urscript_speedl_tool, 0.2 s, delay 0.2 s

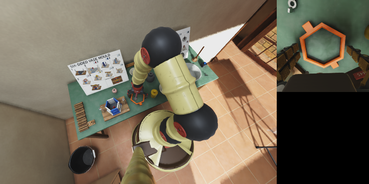R -5 886 355, 0 100 0, 99 0 -13, 132. Camera 904, 0 91 42, 100 0 0

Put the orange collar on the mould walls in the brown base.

speedl(in_tool([-0.001, 0.002, -0.001, 0.00, 0.00, 0.00]), a=5)
rq_move(1)
